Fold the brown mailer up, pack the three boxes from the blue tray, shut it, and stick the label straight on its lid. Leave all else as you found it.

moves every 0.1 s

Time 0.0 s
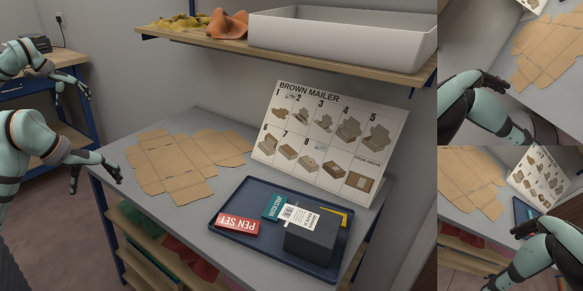C531 R427606383500600500588500547081t513490603i518589604m503590605e371615337 L374596484500600500412500453081t513510603i518411604m503410605e288585479

R500499499 L500498499
Re504500497
Re507500493
R499498498 L499498498
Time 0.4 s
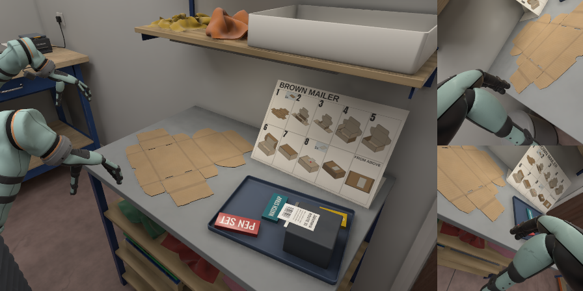C531 R427606383500600499588500547081t513490603i518589604m503590605e372615335 L374596485500600499412500453081t513510603i518411604m503410605e288585479

hold
hold
hold
B501499501
B507495507
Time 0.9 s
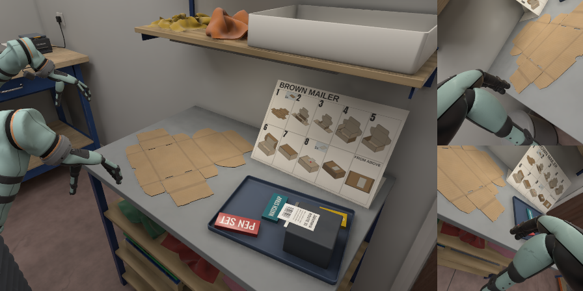C531 R427606383500600500588500547081t513490603i518589604m503590605e373615335 L374596485500600499412500453081t513510603i518411604m503410605e288585479

B516489516
B525482526
B534476535
B542472542
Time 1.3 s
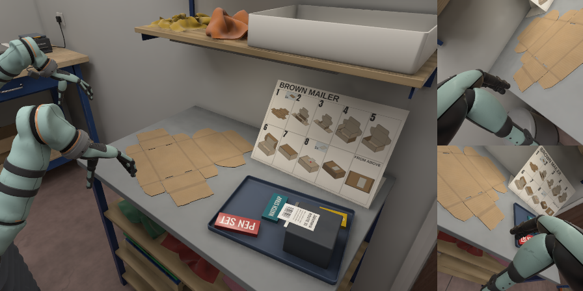C531 R435605389500600500585500552081t513490603i518589604m503590605e387615338 L375596486500600499415500448081t513510603i518411604m503410605e292585476

B548468548
L501500501 B551466552
B552465553
B552465552
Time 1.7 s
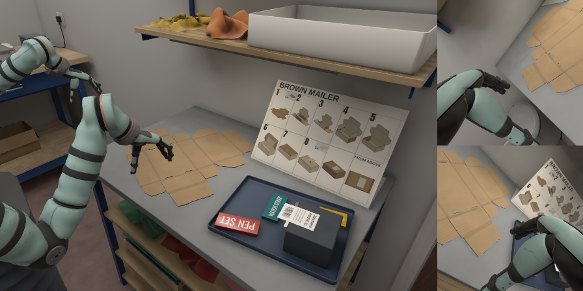C531 R458606407500600500575500566081t513490603i518589604m503590605e415615348 L383596494500600499425500434081t513510603i518411604m503410605e300585469

B549467550
B544471545
R498498499 B538475538
B530479530
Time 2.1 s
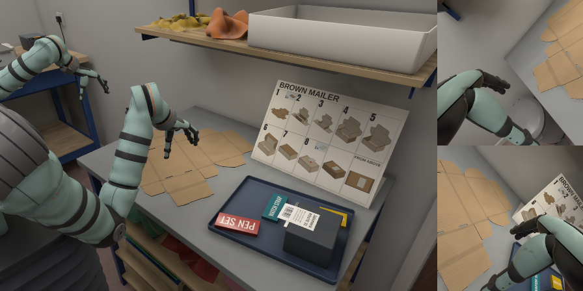C531 R474606425500600500565501576081t513490603i518589604m503590605e439615360 L387596500500600499435499424081t513510603i518411604m503410605e308585464

B520486521
B510493510
hold
hold
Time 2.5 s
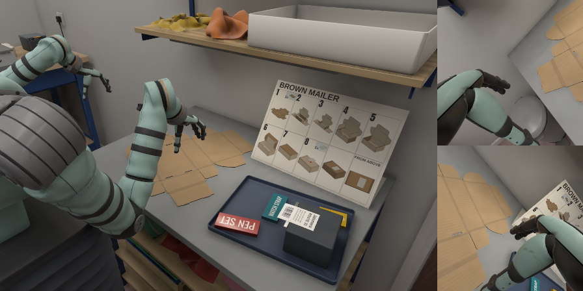C531 R478606430500600500562500578081t513490603i518589604m503590605e445615364 L388596502500600499438500422081t513510603i518411604m503410605e310585463

hold
hold
hold
hold
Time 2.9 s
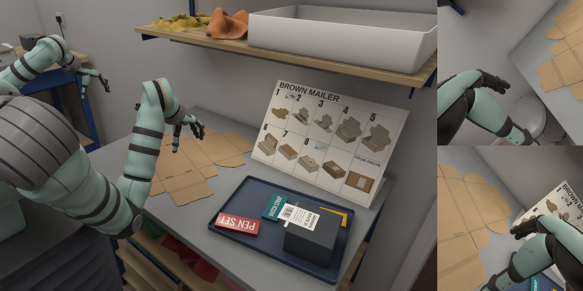C531 R477606430500600500562500578081t513490603i518589604m503590605e446615364 L388596502500600499438500422081t513510603i518411604m503410605e310585463

hold
hold
R499499498 L499499498e499498501
R500505499e516506495 L501505499e490487506
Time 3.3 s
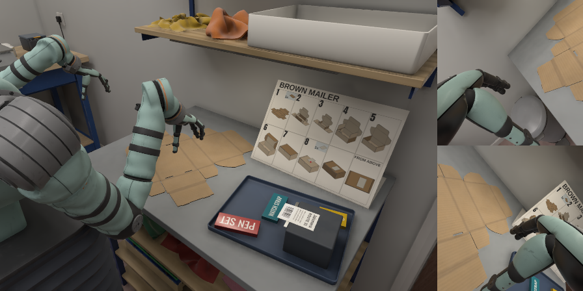C531 R477606430500600500562500578081t513490603i518589604m503590605e446615364 L387596502500600499438500422081t513510603i518411604m503410605e310585463

R501514499e530515492 L502514499e482479511
R502522499e533521492 L501521499e482481512
R502525499500500501500e534521492 L501524500499500500500e485485510
R501525499e536518490 L500524499e489487508
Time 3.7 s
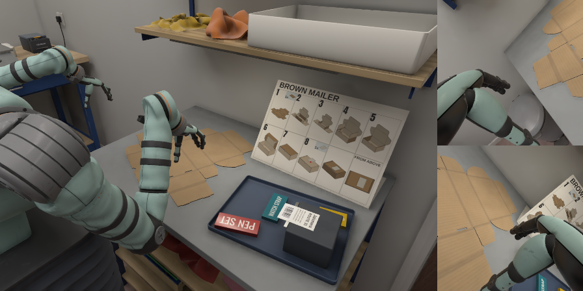C531 R477616430500600499562501578081t513490603i518589604m503590605e460623359 L388606502499600499438499422081t513510603i518411604m503410605e303577467

R500520499e532516494 L499519498e492490506
R499515498e529514499 L499514498e495490506
R500509498e516516506 L499509498e496486505
Re504510507 L500501498501500499500e498484503
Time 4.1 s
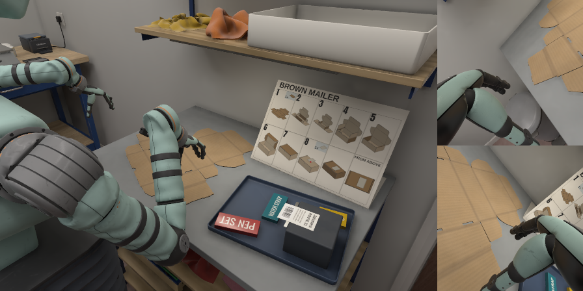C531 R477624430500600499562501578081t513490603i518589604m503590605e471630359 L388614502500600499438499422081t513510603i518411604m503410605e300572470

R500498499 Le500489501
hold
L499498498
R500499498
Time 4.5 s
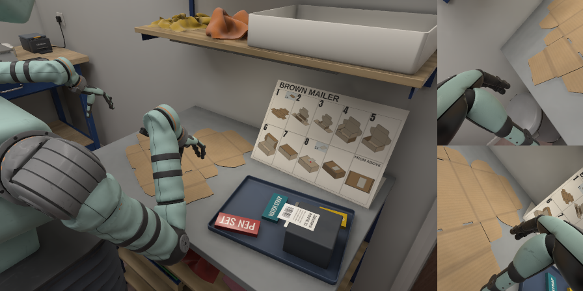C531 R477623430500600499562501578081t513490603i518589604m503590605e471631360 L388614502500600500438500422081t513510603i518411604m503410605e299568470

R498500499501498499500t500501500 L504500501500502500500t500499500i500501500
R490504500503492499500t500505501i500497501m500498500 L519505504501508499500t500495501i500503501m500502500
R482507500504486499500t500502501m500497500 L534509507501514497500t500498501i500501501
R478508499505483499500i500498501 L540510509502516496500
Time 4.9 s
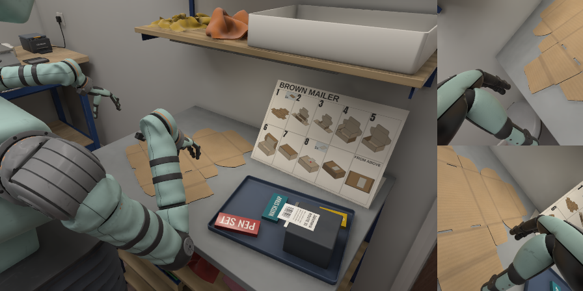C531 R473625431501600503553497585081t513493604i518587605m503588605e475630355 L396616504502600500429501429081t513507604i518413605m503412605e305576473

R478508499506482499500t500501500i500498500m500497500 L540509509502516496500i500501500m500502500
R478508499506482499500 L540509508502516496500
R477508498505482500500t500502500i500498500m500497500 L539510508502516495500t500498500i500501500m500503500
R477508498505482500500t500505501i500501500m500499500 L539510508503517495500t500494501m500501500
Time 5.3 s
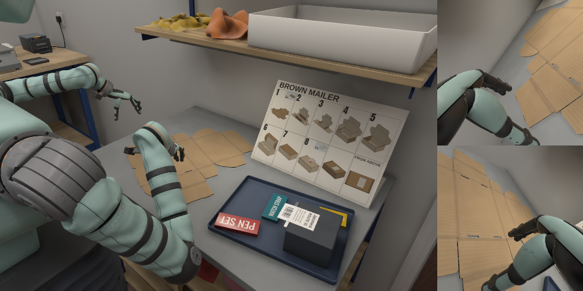C531 R463629431501599511528489595077t513494604i518582606m503585605e479630347 L413621509508600500414507449080t513508604i518417606m504414605e319588478

R478509498506483499500t500510502i500499500m500497500 L539510508503517495500t500498500m500502500
R480511499506483499500t500502500i500501499 L538510508502516496500t500496501
R482513499505482500500t500501500m500497500 L537509508502516496500t500492501i500501500m500503500
R488514500505482500500t500497499m500499500 L538509508502516495500t500499500i500498499m500502500
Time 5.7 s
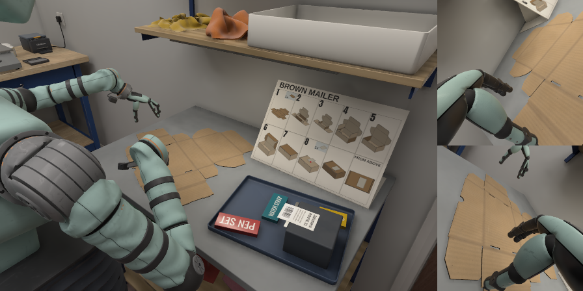C531 R455634431500598518506482598070t513500605i518581606m503583605e481629340 L428625512513599500406513469074t513504605i517419607m504415605e335595480

R496515501505483499500t500506500i500498500m500497500 L537510508502516495500t500495500m500502500
R502517501504488500500t500501500i500499500 L536510508503516496500t500503499i500494498m500502500
R505515502503493500500t500505500i500497500 L536510508503516496500t500501499i500496498m500502500
R504508501t500514500i500490501m500494500 L535512508502516496500m500502500
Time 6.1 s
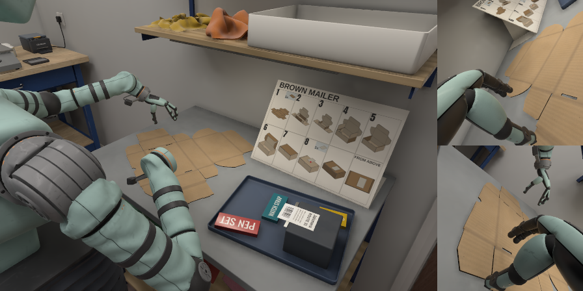C531 R454642433496597524484476596066t513501605i518580606m503580605e484627334 L447631517520598498402520497069t513501605i517420607m504418605e354597480

Rt500501500i500501500m500499500 L532516508502515496500t500499500m500502500
Rt500495499i500501499 L527523508502509497500t500499500m500502500
L521526507501503498500
L510516502t500498500i501494498
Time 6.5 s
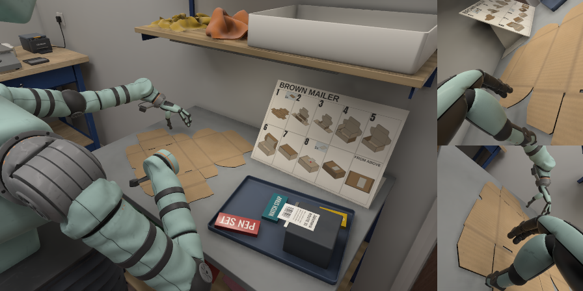C531 R454642433496597524484475596064t513502604i518579605m503578605e484627334 L459641521524597496404525512067t513500604i517421607m504420605e378593475

Rm500501500 L502504499t500492501i500498500m500503500
Rt500499500 Lt500501500i500497498m500501500
Lm500499500
Li500500499m500499500
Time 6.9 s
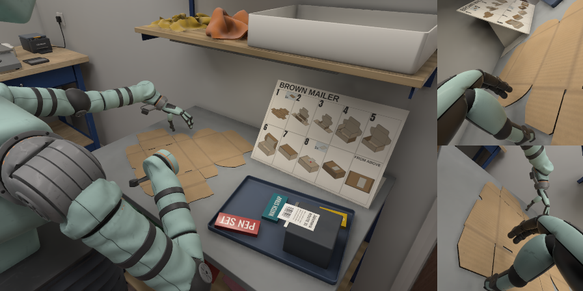C531 R454642433496597524484475596067t513499604i518579605m503579605e484627334 L460642521524597497404525512066t513499605i517419606m504422605e380593474

Lt500501500i500498500
R499498499 L499498497t500501500i500503500
R499497499 L498497496
hold
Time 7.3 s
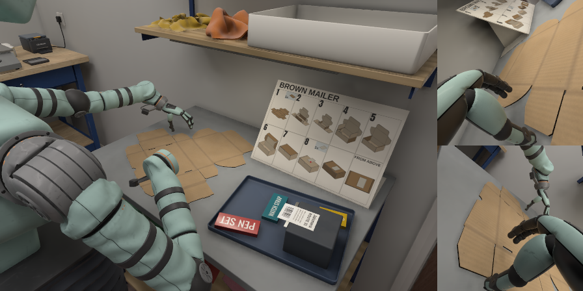C531 R454642432496597524484475596067t513499604i518579605m503579605e484627334 L460642521524597497404524512067t513501605i517420606m504421605e379594475

hold
hold
hold
R500502500 L499501498
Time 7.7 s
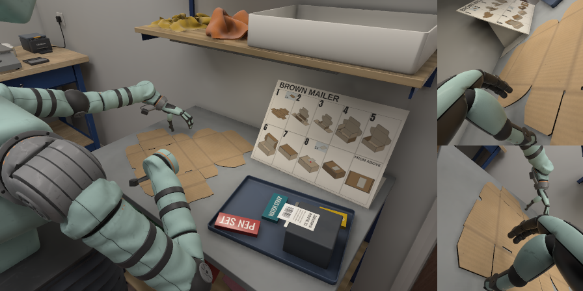C531 R454642433496597524484475596067t513499604i518579605m503579605e484627334 L460642521524597497404524512067t513501605i517421605m504421605e379594475

R500505501 L499504498
R500506501 L499505497
R500506501 L499504497
L498502497
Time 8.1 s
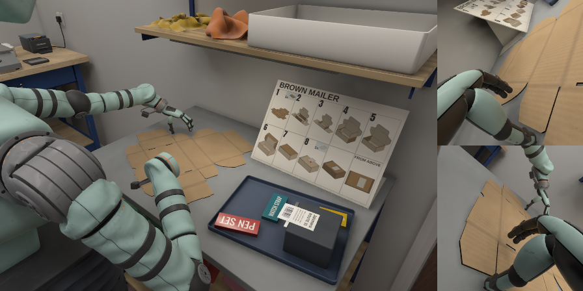C531 R454645433496597524483475596067t513499604i518579605m503579605e484628334 L460645520524597497404524512067t513501605i517421605m504421605e380594474

R500500500
hold
L499498499
hold
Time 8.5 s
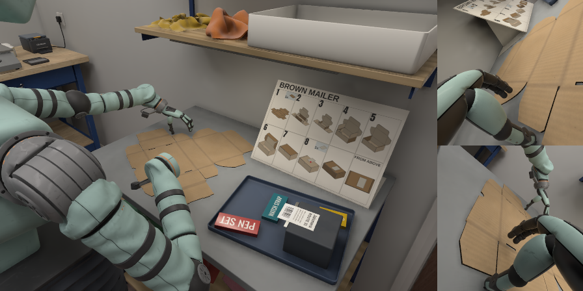C531 R454645434496597524484475596067t513499604i518579605m503579605e483628334 L460645520524597497404525512067t513501605i517421605m504421605e380594474

hold
R499500499 L499500498
R499502499 L499501498
L498501498
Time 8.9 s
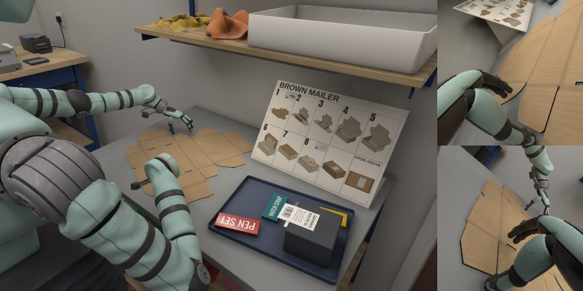C531 R454646433496597524483475596067t512500604i518579605m503579605e483628333 L460646520524597497404524512067t512501604i517421605m504421605e381593473

hold
R500502500 Lt501500500
hold
L499501498500500500500
hold
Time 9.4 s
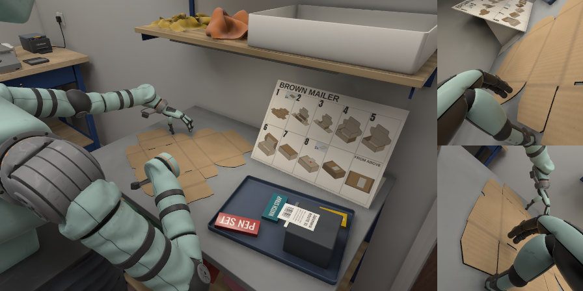C531 R454646433496597524483476596067t512500604i518579605m503579605e484628334 L460646520523597497404524512067t512500604i517421605m504421605e381593473

Rt502499501
hold
R500501500 L499500499t502501500
R500501500t502498500 L498499498500501499500
R501501504501498500500 L496499492500506499500
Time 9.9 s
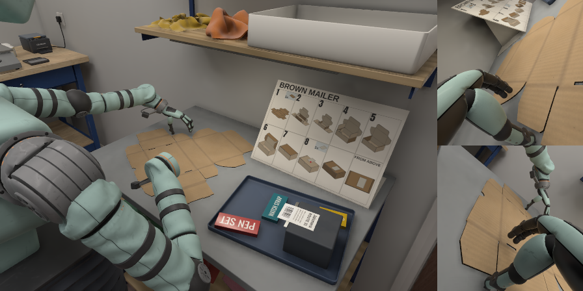C531 R454645433496597524483476596066t512500605i518579605m503579605e484627334 L460646520523597497404524512067t512500604i517421605m504421605e381593474

R502501507501496500500 L495499488500510499500t502501500
R502501505 L496499491500508500500
R502501501501499500500 L496499495t502501500
R503501498501496500500t497504500 L491499494500501500500
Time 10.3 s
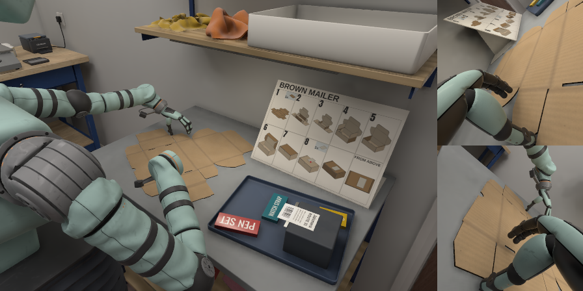C531 R455645435495597523480476595071t517496604i518579605m503579605e486626336 L459646517523597494406524523067t513500604i517421605m504421605e381594474

R506501496500493500500t496504500 L485499492500501500500
R509501494500490500500t495503500 L479499489500500500500
R510501493500488500500t495502500 L476500487500499501500
R511501493500487499500t495500500 L474500484500498501500
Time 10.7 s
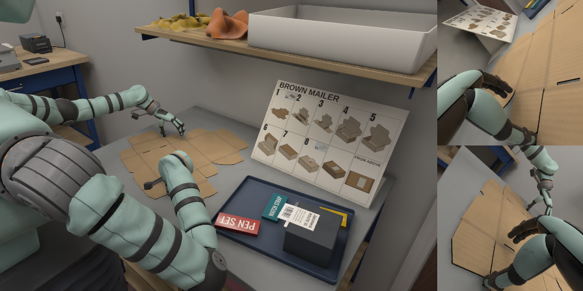C531 R458646433492597521467477592066t515501605i518579605m503579605e493620334 L450646513522598496405522523067t513501604i517421605m504421605e365603475

R511501494500487499500t495500499 L473499483499497500500
R511501495500487500500t495499499 L474499483499498500500
R510500496500487500500t495498499 L476500483499498501500
R509500497500489500500 L480500484499500501500
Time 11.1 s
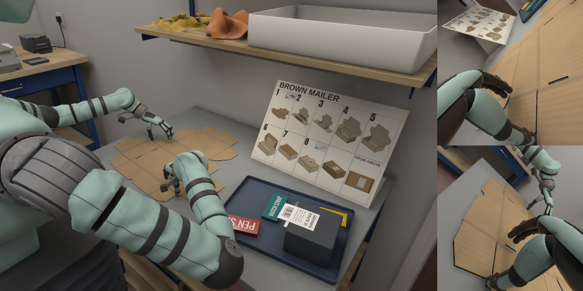C531 R463646431489598518450479584065t511501604i518579605m503579605e500612334 L439646506521598496404521519067t513501604i517421605m504421605e348608474

R507499497500491500500t498498500 L484499487500502501500
R503494493499490499500t499498500 L490497495500506501500
R502489492499490499500t500498500 L496495503500510501500t501500500
R512492508499493499500t502499500 L498494505500512501500t499499500
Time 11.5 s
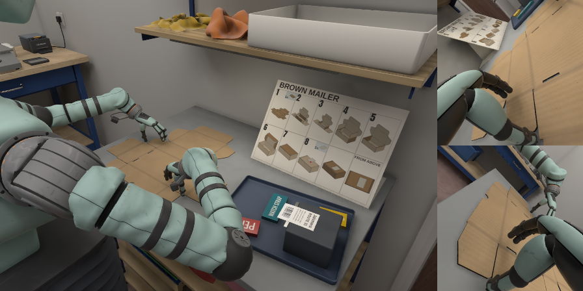C531 R465645429488598516439480577067t510499604i518579605m503579605e504607335 L435645503519598495405520525068t514501604i517421605m504421605e345607474

R525497526t503500500 L498495504500513502500
R531499534 L498497504500513502500
R532499536 L499496503500512501500
R531499536500499499500 L499496502500507500500
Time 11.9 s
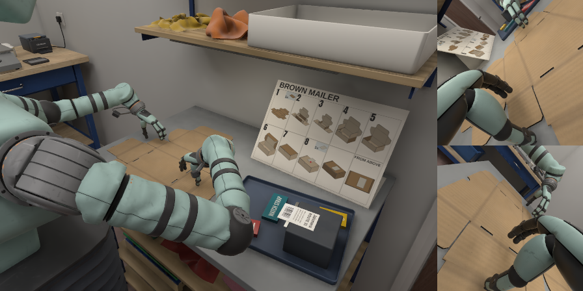C531 R477644442487598514436481574067t512499604i518579605m503579605e504604348 L434644506516598492412518545067t513500604i517421605m504421605e352604476

R530499535
R531499535500500499500
R529499533
R517499520
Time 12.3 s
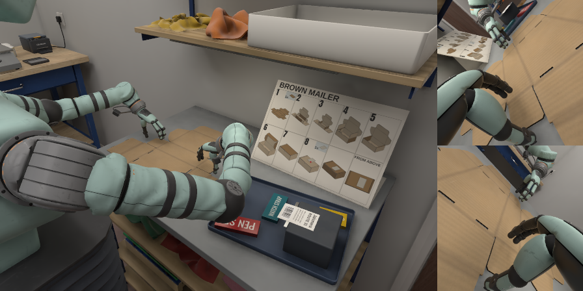C531 R491644458487598513434481573067t512499604i518579605m503579605e501601365 L434644506516598491413518547067t513500604i517421605m504421605e352603477

hold
hold
hold
hold
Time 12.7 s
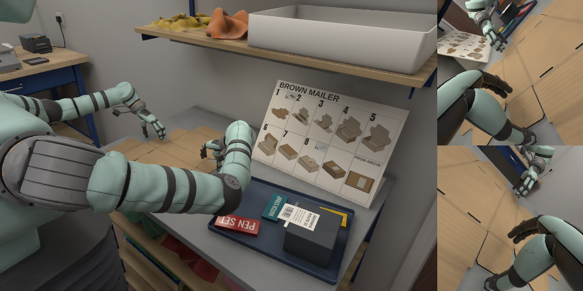C531 R492644460488598514435482573067t512499604i518579605m503579605e500601367 L434644506516598491413518547067t513500604i517421605m504421605e352603477

R500499499
L500500500
hold
hold
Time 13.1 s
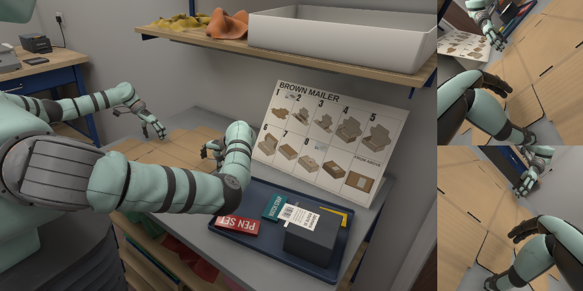C531 R493644460488598514435482573067t512499604i518579605m503579605e500601367 L434644506516598491413518546067t513500604i517421605m504421605e352603477

hold
Lt500501500i500499500m500501500
Lt500503500i499497500m500510499
Lt500506500i498493500m500532485
Lt500508499i496492499m501539469
Lt500507499i496493499m502530463
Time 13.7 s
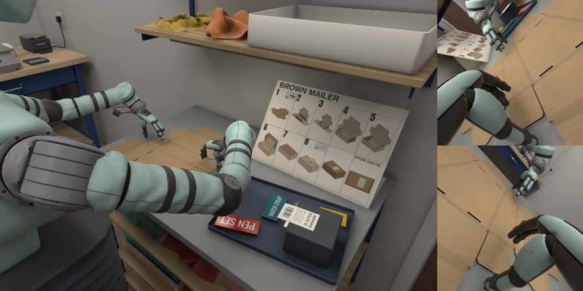C531 R493644460488598514435482573067t512499604i518579605m503579605e500601367 L434644506516598491413518546063t513505604i516416605m503442599e352603477

Lm502514474
Lm501504488
Lm500502494
Lm500500495
